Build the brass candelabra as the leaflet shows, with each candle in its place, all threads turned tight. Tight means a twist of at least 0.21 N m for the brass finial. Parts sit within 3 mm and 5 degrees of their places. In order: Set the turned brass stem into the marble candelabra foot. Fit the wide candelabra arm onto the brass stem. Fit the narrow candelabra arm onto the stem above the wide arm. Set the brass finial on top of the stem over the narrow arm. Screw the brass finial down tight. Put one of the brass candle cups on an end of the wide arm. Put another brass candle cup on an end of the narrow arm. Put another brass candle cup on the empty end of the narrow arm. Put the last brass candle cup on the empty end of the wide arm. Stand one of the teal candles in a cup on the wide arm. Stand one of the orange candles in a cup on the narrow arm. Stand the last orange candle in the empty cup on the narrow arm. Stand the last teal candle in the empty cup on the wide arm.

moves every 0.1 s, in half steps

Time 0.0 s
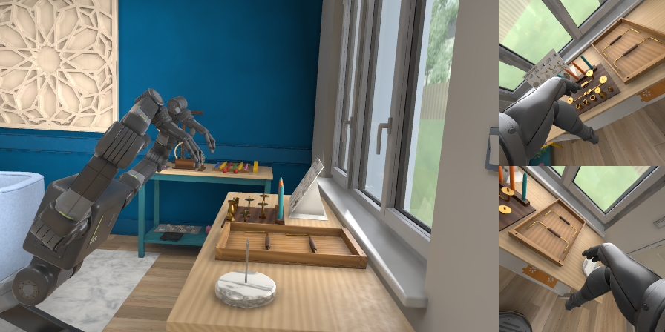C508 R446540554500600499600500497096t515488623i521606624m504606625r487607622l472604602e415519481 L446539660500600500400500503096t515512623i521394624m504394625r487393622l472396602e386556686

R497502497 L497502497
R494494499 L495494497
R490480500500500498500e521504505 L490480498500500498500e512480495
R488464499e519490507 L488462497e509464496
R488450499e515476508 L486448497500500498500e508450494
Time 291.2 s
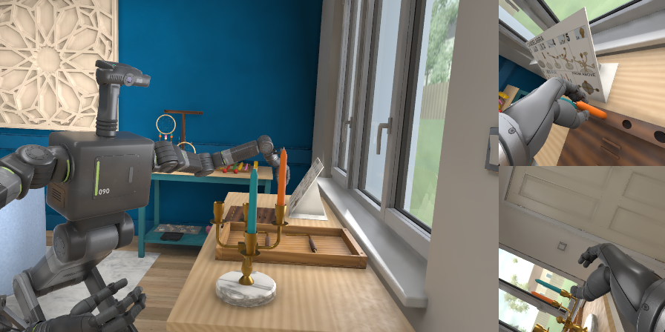C508 R450580409564459565569495428050t515514625i524579625m506579625r490540566l479539559e343566424 L543580684500600500424500435009t515464623i524439625m506442624r490457556l478458551e450557664

L497452493500502500500
L492456471500506500500
L488462448502510500500
L480464419502516500500t501486496i498510497m500504499e498508500
L476464400500520500500e500510498
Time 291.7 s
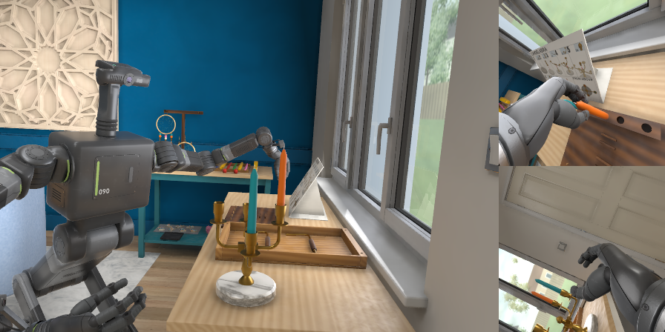C508 R450580409564458565569495428050t515514625i524579625m506579625r490540566l479539559e343566424 L541569675500600501420501440009t515464624i524439625m506442624r490457556l478458551e451555664

L473462389498524501500
L473462387500524502500
L474464385500526500500t502486495i497511496m500506498
L476464383500526500500
L476462385498528501500e527490490
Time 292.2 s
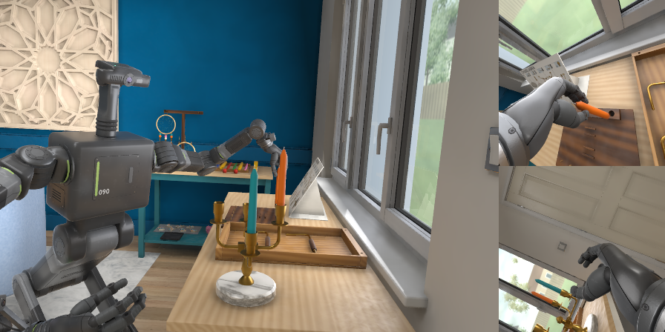C508 R450580409564458565569495428050t515514625i524579625m506579625r490540566l479539559e343566424 L535560647501600501409501458009t515464624i524439625m506442625r490457556l478458551e452555664

L476462385498528501500e534486487
L475462387500528500500e534482487
L475464387500528500500e539474484
L473460387500530500500e544470480
L473462387498530501500
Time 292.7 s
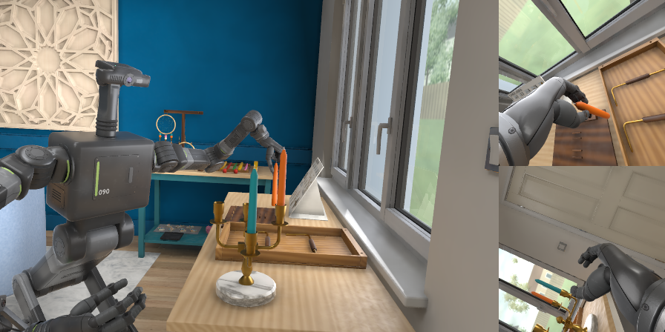C508 R450580409564458565569495428050t515514625i524579625m506579625r490540566l479539559e343566424 L530552622501600501402501479009t515464624i523439625m506442625r490457556l478458551e462549660

L473460389498530501500t501489496i499510497m500503499
L473460389500530502500t501487495i498511496m500504498
L471460388500532500500t501486495
L471462390500532500500t501488496i498510497m500503499
L470460392498532500500t501487496
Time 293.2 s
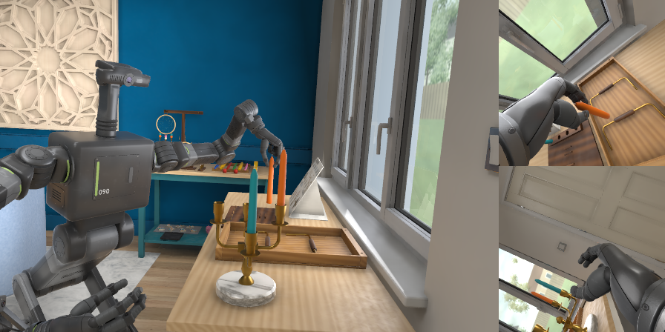C508 R450580409564458565569495428050t515514625i524579625m506579625r490540566l479539559e343566424 L523542591500600501400500508009t515465624i523439625m506442625r490457556l478458551e474538653

L470460392498532500500i499511496m500504498
L467460389498532500500i498511496
L466460391500532502500t502486495e542444444
L464462393500532502500t502485495e536442443
L463462395498532500500e531442439
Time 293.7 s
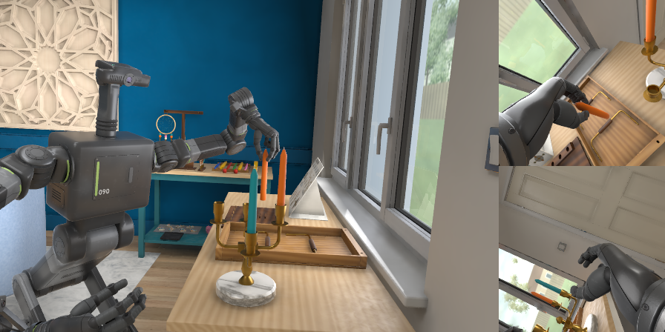C508 R451580409564458565569495428050t515514625i524579625m506579625r490540566l479539559e343566424 L516533564500600501406500535009t514465624i524440625m506443625r490457556l478458551e485525639

L460462392498532500500
L459462394498532500500
L457464393500534500500
L455466395500534500500
L453466396498532500500e515452421
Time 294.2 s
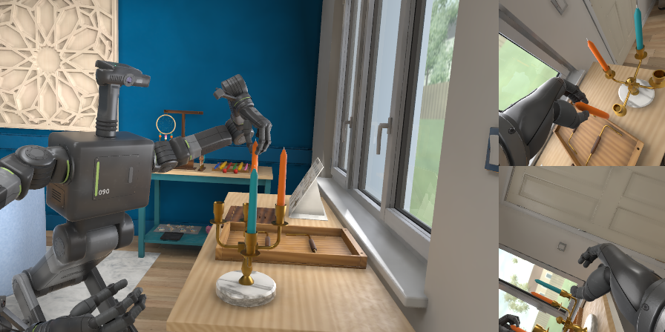C508 R451580409564458565569495428050t515514625i524579625m506579625r490540566l479539559e343566424 L506524536500600501420500560009t514465624i524440625m506443625r490457556l478458551e492512621

L450468398498530500500e510456424
L448470397498532500500e507460419
L446474399500532500500e504466413
L447478401498530500500e502472414
L447482409498526500500e499476419
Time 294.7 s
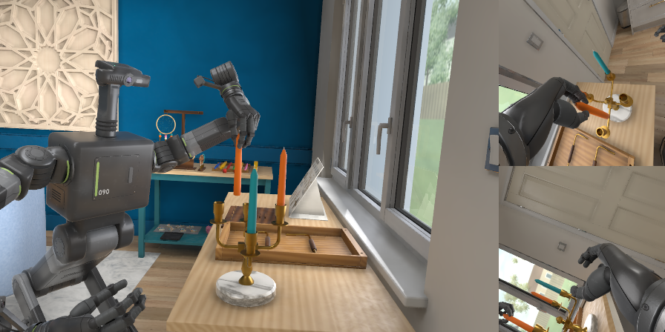C508 R450580409564458565569495428050t515514625i524579625m506579625r490540566l479539559e342566424 L495518513500600501437500578009t514465624i524440625m506443625r490457556l478458551e494502600

L452488423498522501500e496482431
L459492439500518500500
L467498455498514500500
L476500470498510500500
L486504482
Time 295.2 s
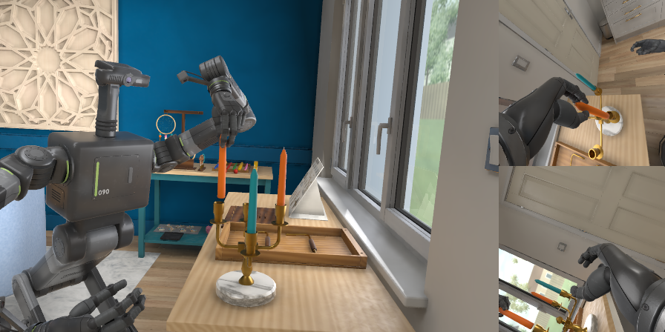C508 R450580408564458565569495428050t515514625i524579625m506579625r490540566l479539559e342566424 L485517495500600500451500587009t514465624i524440625m506442625r490457556l478458551e493499586

L492506492500504502500
L497504497
L498500501
hold
hold
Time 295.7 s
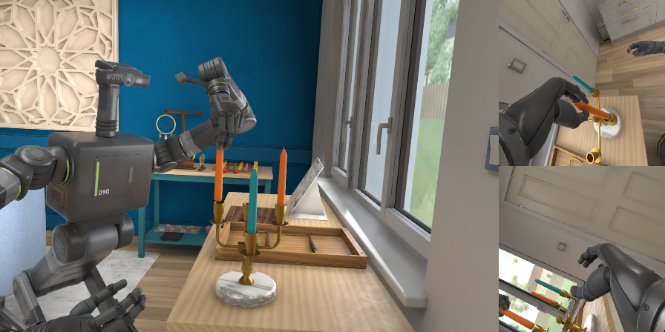C508 R450580408564458565569495428050t515514625i524579625m506579625r490540566l479539559e342566424 L484518493499600500453500588009t514465624i524440625m506442625r490457556l478458551e493499585

hold
hold
L501498506
L500498508
hold
hold
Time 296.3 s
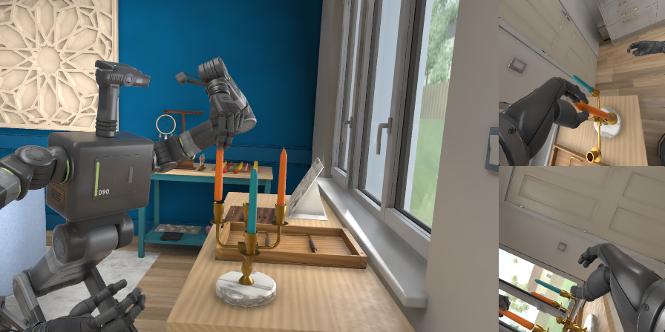C508 R450580408564458565569495428050t515514625i524579625m506579625r490540566l479539559e342566424 L484518494500600500453500588009t514465624i524440625m506442625r490457556l478458551e493500585

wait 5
Li498512496m501503499
L501498504
L503502507
L503506507
L503510507
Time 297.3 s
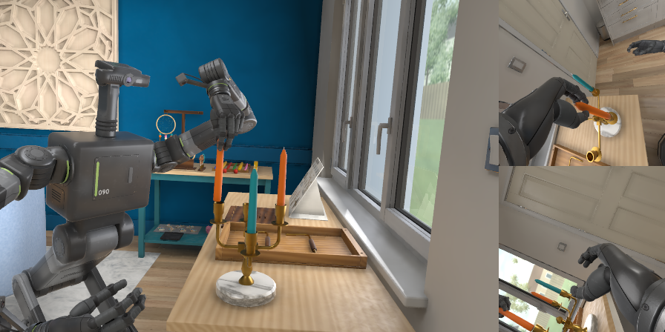C508 R450580408564458565569495428050t515514625i524579625m506579625r490540566l479539559e342566424 L484519494500600500453500588009t514465624i524440625m506442625r490457556l478458551e493500586

L501510504
L499510504
L500510502
L499512504
L499498504
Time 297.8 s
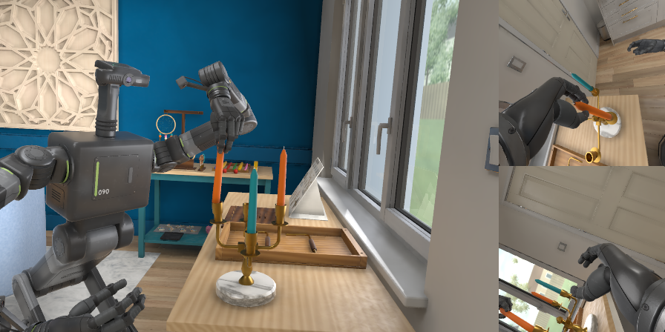C508 R450580408564458565569495428050t515514625i524579625m506579625r490540566l479539559e342566424 L484520494500600499453500588009t514465624i524440625m506442625r490457556l478458551e494501587

hold
L500498502
L500498502
hold
hold
L499490504
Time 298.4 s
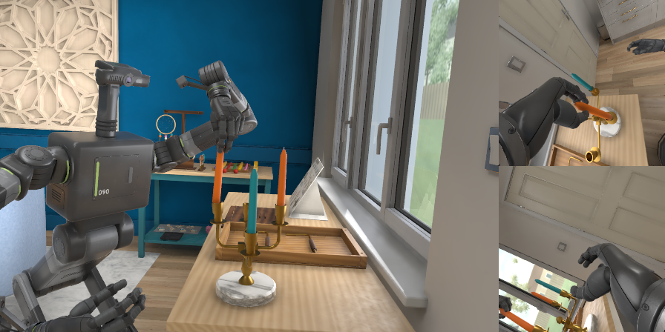C508 R450580408564458565569495428050t515514625i524579625m506579625r490540566l479539559e342566424 L484520494499600500453500588009t514465624i524440625m506442625r490457556l478458551e494501586

L499484504
Lt503486495
hold
L501496502
hold
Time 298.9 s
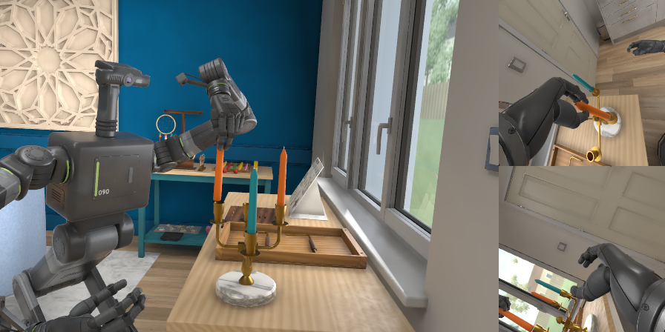C508 R450580408564458565569495428050t515514625i524579625m506579625r490540566l479539559e342566424 L484518494500600500453500588009t515465624i524440625m506442625r490457556l478458551e494500586

hold
hold
hold
L499500504499500498500
L499502504496500493500
L499506504494500492500
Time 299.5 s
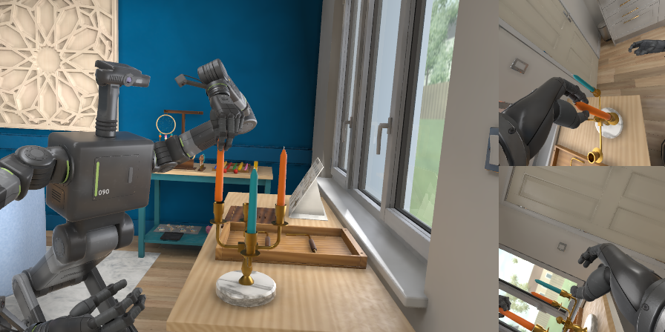C508 R450580408564458565569495428050t515514625i524579625m506579625r490540566l479539559e342566424 L484519494502600498453502588009t515465624i524440625m506442625r490457556l478458551e494500586

L499508504
L499510504
L501510504
L501510504
L500510502
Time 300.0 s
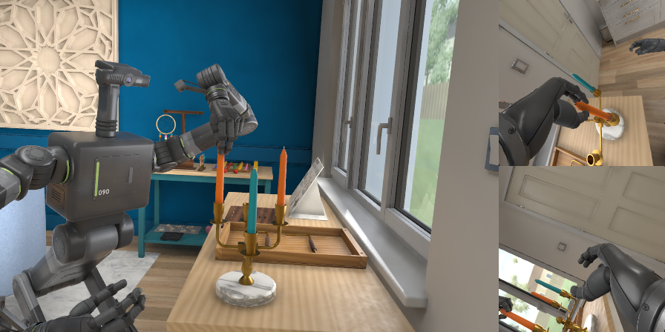C508 R450580408564458565569495428050t515514625i524579625m506579625r490540566l479539559e342566424 L484521494503600497453504588009t515465624i524440625m507442625r490457556l478458551e495502588

L500510502
L499510504
L499510504
L499510504
L500510502
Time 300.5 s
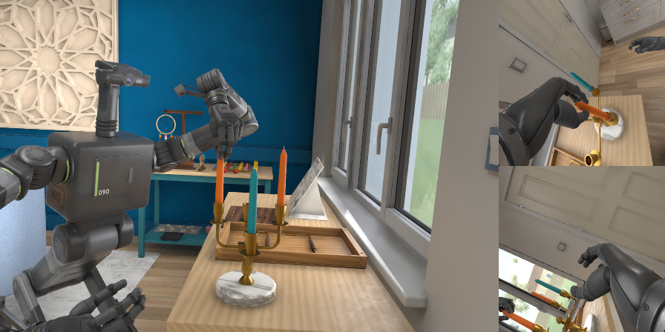C508 R450580408564458565569495428050t515514625i524579625m506579625r490540566l479539559e342566424 L484525494503600497453504588009t515465624i524440625m507442625r490457556l478458551e495503588

L500510502
L499512504
L499510504t504486495i498512495
L499506504
hold
hold
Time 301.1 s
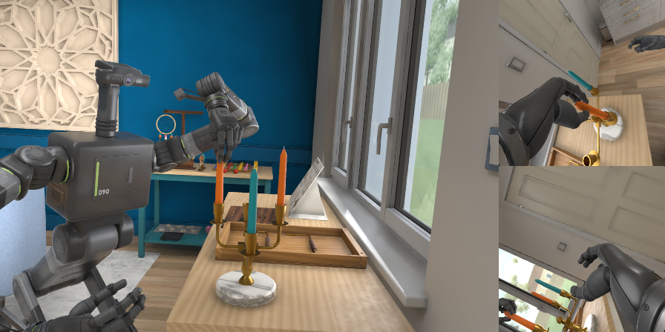C508 R450580408564458565569495428050t515514625i524579625m506579625r490540566l479539559e342566424 L484527494503600497453504588009t515465624i524440625m507442625r490457556l478458551e496505588

hold
L501500502t502492498i498507498m500502500
L501498502t500499500i500501500m500501500
L501494502t500501500i500499500m500499500
L499488504t500501500i500499500m500498500
L499474504t500502500i500498500m500497500
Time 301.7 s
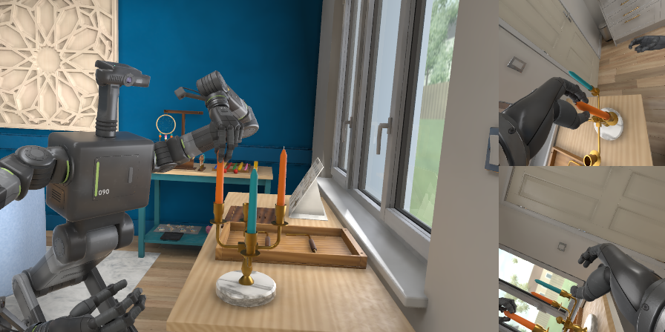C508 R450580408564458565569495428050t515514625i524579625m506579625r490540566l479539559e342566424 L484526494503600497453504588013t515467624i525438625m507441625r490457556l478458551e496504588

L499460504t500502500i500498500m500497500e489478495
L499452504t500508500i500492500m500490500r500501502l500501501
L499452504500500498500t500508500i499493500r500502506l500500503
L500458502t500507500r500502504l500501504
L500468502m500497500r500503504l501503504
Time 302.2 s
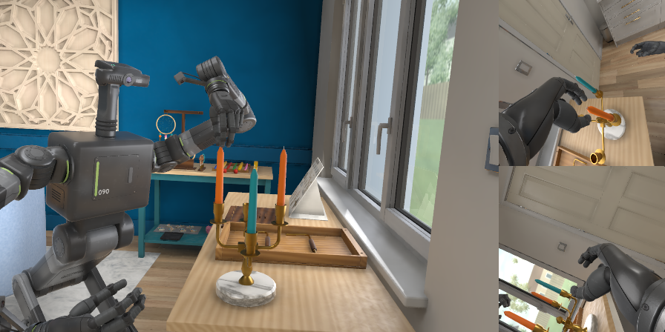C508 R450580408564458565569495428050t515514625i524579625m506579625r490540566l479539559e342566424 L484515494504600498453504588030t515475624i524430625m507431625r490459560l478459554e493499587

L499482504r500502504l501502505
hold
hold
Lr500500502l500500502
L500498502l500500501
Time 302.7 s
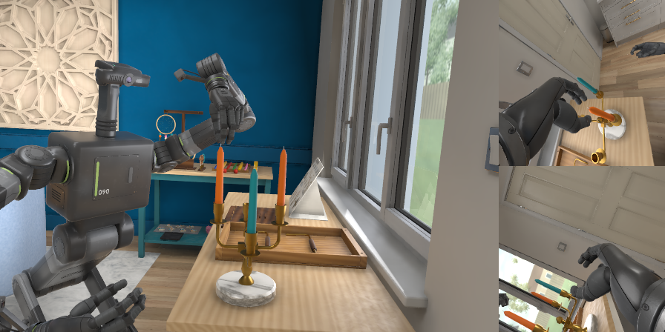C508 R450580408564458565569495428050t515514625i524579625m506579625r490540566l479539559e342566424 L484514494504600498453504588032t515476624i524430625m507430625r490461565l479461559e493499586

L508496508500496500500r500499501
L524494520500492500500r500499501
L544496539500484502500
L559504561500478502500
L567514580500474500500e506518569
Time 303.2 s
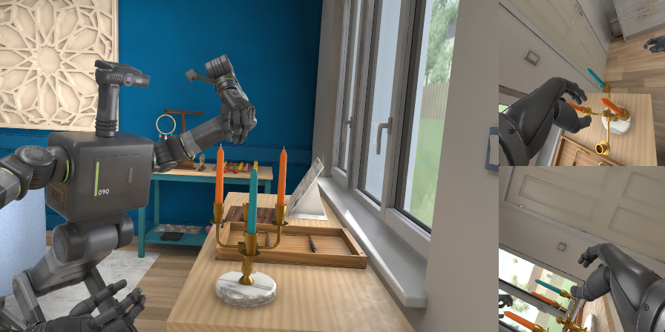C508 R450580408564458565569495428050t515514625i524579625m506579625r490540566l479539559e342566424 L493514503503600498443504582032t515476624i524430625m507430625r490460566l479461560e494500592

L567520592500472500500
L561520599500470500500
L558520604500470500500
L553520605500470500500
L549522606500472500500e489534582
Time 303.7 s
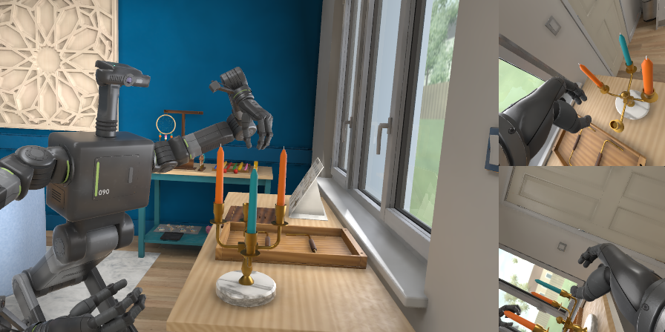C508 R450580409564458565569495428050t515514625i524579625m506579625r490540566l479539559e342566424 L508520527504600498424504565032t515476624i524430625m507430625r490460566l479461560e494508612

L544522607500472500500e483534582
L542520611500472502500
L537520612500472502500
L537520612500474500500
L533520613502474500500
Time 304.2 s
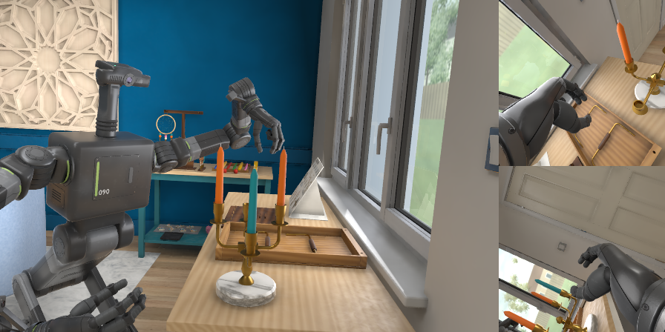C508 R450580409564458565569495428050t515514625i524579625m506579625r490540566l479539559e342566424 L518526555503600498411504545032t515476624i524430625m507430625r490460566l479461560e489519632

L530520614502474500500
L529520614500474500500
L529522614500474500500
L526522615502474500500
L524520615502474500500
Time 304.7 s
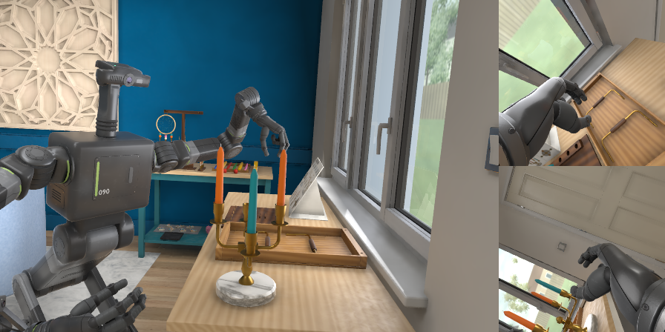C508 R450580409564458565569495428050t515514625i524579625m506579625r490540566l479539559e343566424 L524531580503600499404503526032t515476624i524430625m507430625r490460566l479461560e480531646

L524520615500474500500
L523520612500474500500
L522522614500474500500
L520522614502474500500e463540528
L520522614502474500500e466540521
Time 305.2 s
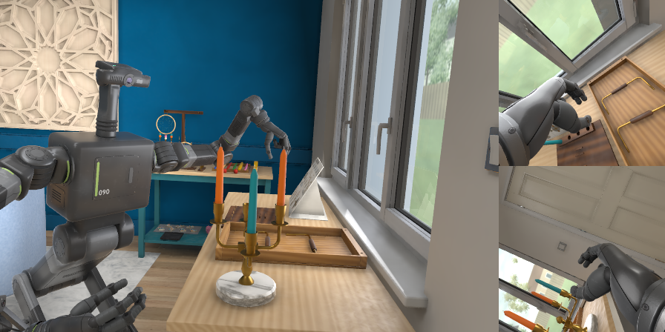C508 R450580409564458565569495428050t515514625i524579625m506579625r490540566l479539559e343566424 L531537612502600500400502502032t515476624i524430625m507430625r490460566l479461560e469542656

L518522613500474500500e467536519
L518522613500476500500e467532519
L516524615500476500500e470528515
L516528615502474500500e472530512
L516526613502474500500
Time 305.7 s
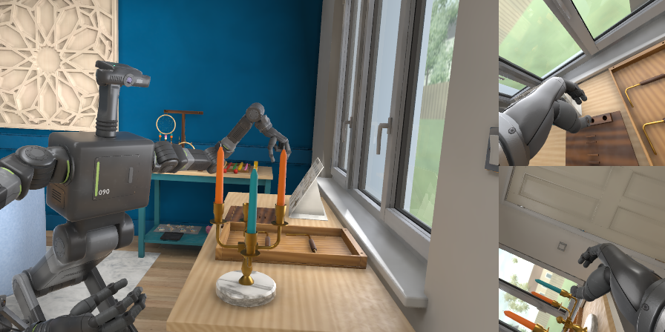C508 R450580409564458565569495428050t515514625i524579625m506579625r490540566l479539559e343566424 L535544641502600500402502480032t515476624i524430625m507430625r490460566l479461560e462551660

L517526611500474500500
L516528613500474500500
L516528613500474500500
L516530613502474500500
L517532611502474500500e496506501
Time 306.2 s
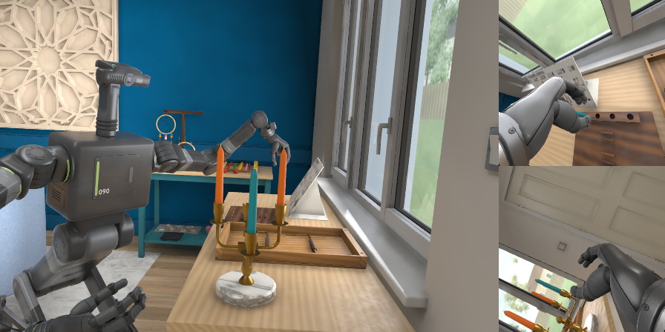C508 R450580409564458565569495428050t515514625i524579625m506579625r490540566l479539559e343566424 L539552669500600500409500459032t515476624i524430625m507430625r490460566l479461560e457553662

L515532608502474500500e500502500
L516536605500474500500e502500499
L517536601502476499500e504494499
L516534588502478499500e511494496
L514532573502480499500e507492497
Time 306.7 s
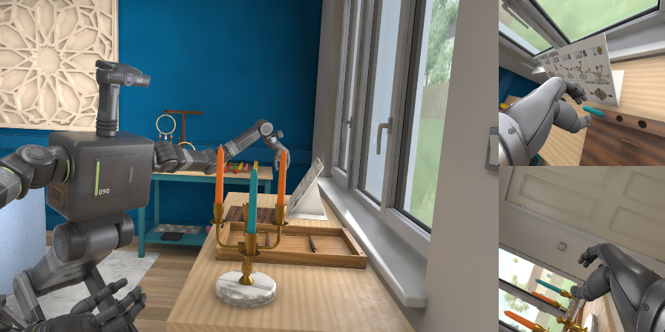C508 R450580409564458565569495428050t515514625i524579625m506579625r490540566l479539559e343566424 L542560692500600500418500443032t515476624i524430625m507430625r490460566l479461560e458552662

L512528552500484500500e512494495
L510522535502490499500e507496497
L507518522502494499500e502500499
L504512511500496498500
L501508504
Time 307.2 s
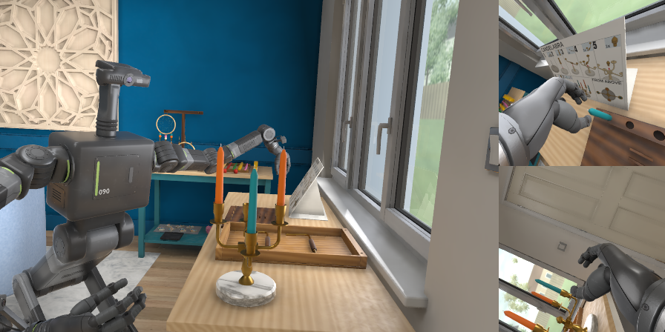C508 R450580409564459565569495428050t515514625i524579625m506579625r490540566l479539559e343566424 L544567702500600500424500436032t515476624i524430625m507430625r490460566l479461560e459552661

hold
hold
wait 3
L497496495
hold
L497496495
